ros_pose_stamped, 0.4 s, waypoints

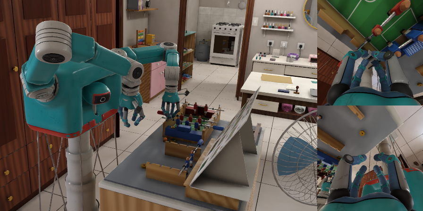R 337 -131 215, -9 21 -97, -100 0 9, 27, tips 0 -20 123, 21 0 123, 0 20 123, -21 0 123. L 336 290 97, 0 2 -100, 100 3 0, 14, tips 0 13 123, 14 0 123, 0 -14 123, -14 0 123. Base. Camera 852 -1131 675, -36 87 -33, 92 39 4
right_pose: {position: {x: 0.3367, y: -0.1311, z: 0.2152}, orientation: {x: -0.699, y: 0.706, z: 0.107, w: 0.044}}
right_gripper: {position: 0.0271}
right_thumb: {thumb_x: 0.0000, thumb_y: -0.0201, thumb_z: 0.1230}
right_index: {index_x: 0.0205, index_y: 0.0000, index_z: 0.1231}
right_middle: {middle_x: 0.0000, middle_y: 0.0204, middle_z: 0.1233}
right_ring: {ring_x: -0.0207, ring_y: 0.0000, ring_z: 0.1228}
left_pose: {position: {x: 0.3364, y: 0.2899, z: 0.0967}, orientation: {x: -0.698, y: -0.716, z: -0.008, w: 0.007}}
left_gripper: {position: 0.0138}
left_thumb: {thumb_x: 0.0000, thumb_y: 0.0135, thumb_z: 0.1230}
left_index: {index_x: 0.0145, index_y: 0.0000, index_z: 0.1228}
left_middle: {middle_x: 0.0000, middle_y: -0.0137, middle_z: 0.1234}
left_ring: {ring_x: -0.0141, ring_y: 0.0000, ring_z: 0.1232}
base: {forward: 0.0000, left: 0.0000, turn_left: 0.000}

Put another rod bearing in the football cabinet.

right_pose: {position: {x: 0.3571, y: -0.1573, z: 0.2085}, orientation: {x: -0.768, y: 0.641, z: 0.003, w: 0.009}}
right_gripper: {position: 0.0272}
right_thumb: {thumb_x: 0.0000, thumb_y: -0.0202, thumb_z: 0.1230}
right_index: {index_x: 0.0203, index_y: 0.0000, index_z: 0.1230}
right_middle: {middle_x: 0.0000, middle_y: 0.0209, middle_z: 0.1236}
right_ring: {ring_x: -0.0206, ring_y: 0.0000, ring_z: 0.1229}
left_pose: {position: {x: 0.3364, y: 0.2899, z: 0.0962}, orientation: {x: -0.698, y: -0.716, z: -0.008, w: 0.008}}
left_gripper: {position: 0.0000}
left_thumb: {thumb_x: 0.0000, thumb_y: 0.0093, thumb_z: 0.1213}
left_index: {index_x: 0.0085, index_y: 0.0010, index_z: 0.1198}
left_middle: {middle_x: -0.0010, middle_y: -0.0069, middle_z: 0.1205}
left_ring: {ring_x: -0.0080, ring_y: 0.0010, ring_z: 0.1207}
base: {forward: 0.0001, left: 0.0000, turn_left: 0.000}
